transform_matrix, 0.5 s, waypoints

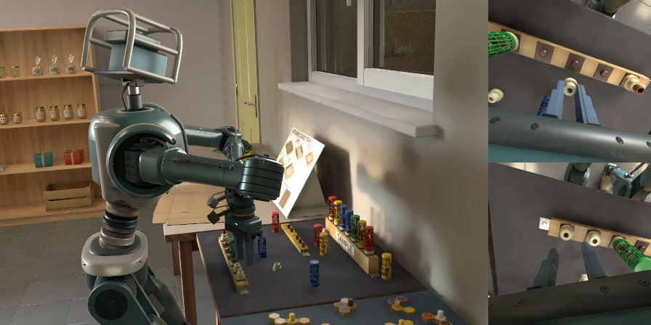R 288 -135 75, -1 1 -100, -46 89 1, 35. L 303 60 57, 0 0 -100, -12 99 0, 18. Base. Camera 92 -1508 670, 15 96 -23, 99 -16 -5
right matrix: -0.890 -0.455 -0.008 0.288 -0.456 0.890 0.011 -0.135 0.002 0.014 -1.000 0.075; gripper: 0.035
left matrix: -0.993 -0.118 -0.003 0.303 -0.118 0.993 -0.002 0.060 0.003 -0.001 -1.000 0.057; gripper: 0.018
base: 0.000 0.000 0.000

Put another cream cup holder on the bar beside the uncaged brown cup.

right matrix: -0.986 -0.166 -0.009 0.356 -0.166 0.986 0.005 -0.091 0.008 0.007 -1.000 0.077
left matrix: -0.929 -0.369 -0.011 0.282 -0.369 0.929 0.002 0.090 0.009 0.006 -1.000 0.090; gripper: 0.013
